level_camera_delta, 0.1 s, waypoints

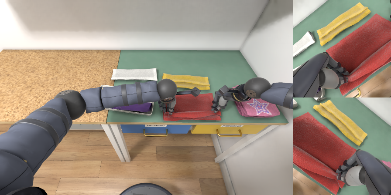R 328 571 374, -11 96 -25, -9 24 97, 0, tips 14 39 125, 22 51 126, 4 52 126, -12 47 122, -28 49 109. L 114 570 365, 11 96 -25, -11 -24 -96, 0, tips 15 -38 125, 24 -52 126, 4 -52 126, -13 -47 122, -28 -49 109. Base. Head 5 52. Camera 1401, 0 79 62, 100 0 0

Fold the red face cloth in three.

R500500492501500500500t503524490i497488495m500493497r500500500l500501500 L500500494501500500500t502475490i496515494m500508496r500499500l500500500 B500500500 E497498
